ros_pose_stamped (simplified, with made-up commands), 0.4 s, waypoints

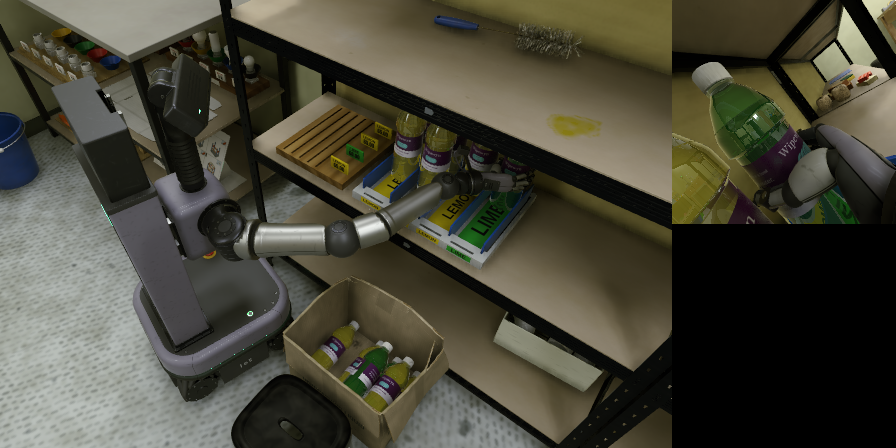R 744 -456 728, 98 19 1, 19 -98 3, 61, tips 12 4 105, 16 78 106, 2 76 106, -12 76 102. Base. Camera -167 -947 1521, 39 55 -74, 82 -58 0
pose: {position: {x: 0.7437, y: -0.4563, z: 0.7282}, orientation: {x: -0.701, y: -0.077, z: -0.707, w: 0.056}}
gripper: {position: 0.0605}
thumb: {thumb_x: 0.0116, thumb_y: 0.0039, thumb_z: 0.1050}
index: {index_x: 0.0164, index_y: 0.0783, index_z: 0.1059}
middle: {middle_x: 0.0025, middle_y: 0.0758, middle_z: 0.1055}
ring: {ring_x: -0.0116, ring_y: 0.0765, ring_z: 0.1022}
base: {forward: 0.0000, left: 0.0000, turn_left: 0.000}

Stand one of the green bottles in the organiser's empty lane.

pose: {position: {x: 0.7432, y: -0.4562, z: 0.7284}, orientation: {x: -0.702, y: -0.077, z: -0.706, w: 0.056}}
gripper: {position: 0.0733}
thumb: {thumb_x: 0.0124, thumb_y: -0.0042, thumb_z: 0.1052}
index: {index_x: 0.0174, index_y: 0.0860, index_z: 0.1049}
middle: {middle_x: 0.0029, middle_y: 0.0841, middle_z: 0.1051}
ring: {ring_x: -0.0107, ring_y: 0.0848, ring_z: 0.1022}
